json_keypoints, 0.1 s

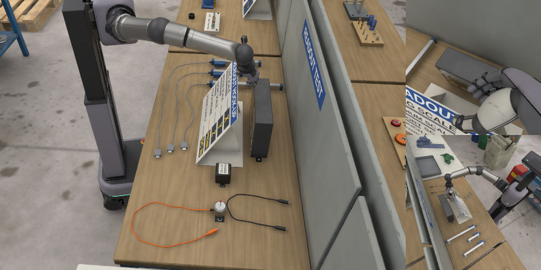R 526 -396 296, -28 64 -72, 84 -20 -50, 40, tips 13 13 105, 18 66 105, 3 65 105, -10 66 102. Base. Camera 189 -1521 1135, 11 70 -71, 99 -15 0
{"arm": {"points": [558.7, -472.5, 382.7, 500.4, -390.1, 311.4, 550.7, -401.9, 281.5], "thumb": [12.6, 13.2, 104.5], "index": [17.7, 65.8, 105.2], "middle": [3.3, 65.2, 105.2], "ring": [-10.5, 66.5, 102.3]}, "base": [0.0, 0.0, 0.000]}

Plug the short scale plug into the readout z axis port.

{"arm": {"points": [551.9, -470.3, 372.1, 493.6, -388.1, 300.5, 543.9, -399.7, 271.0], "thumb": [12.7, 13.3, 104.5], "index": [17.6, 65.2, 105.5], "ring": [-10.5, 65.6, 102.3]}}
